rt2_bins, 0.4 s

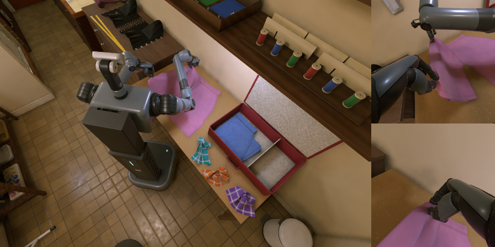R 667 -267 145, 6 7 -100, 77 -64 0, 0, tips 17 32 123, 24 48 124, 6 48 122, -14 43 56. L 446 10 209, -14 -16 -98, -80 61 1, 0, tips 13 -43 122, 24 -54 124, 6 -45 63, -14 -42 57. Base. Camera -429 -411 1218, 46 8 -88, 18 -98 0

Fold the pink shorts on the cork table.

0 118 115 137 134 123 128 255 128 128 128 128 128 128 128 128 128 128 128 128 109 103 146 133 125 126 255 128 128 128 128 128 128 128 128 128 128 128 128 128 128 128
